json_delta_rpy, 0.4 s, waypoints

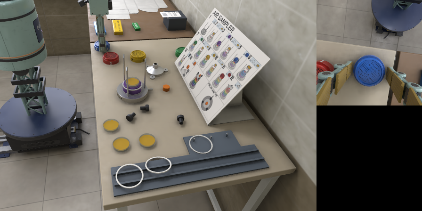R 455 -202 29, 0 0 -100, -1 100 0, 89. Base. Camera 430 -1359 632, 22 72 -66, 97 -23 7

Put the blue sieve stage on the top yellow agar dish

{"arm": {"position": {"x": 0.0, "y": 0.0, "z": 5.4}, "rotation": {"roll": 0.2, "pitch": 0.0, "yaw": 0.4}, "grip": 0.41}, "base": {"forward": -0.5, "left": 0.0, "turn_left": 0.0}}
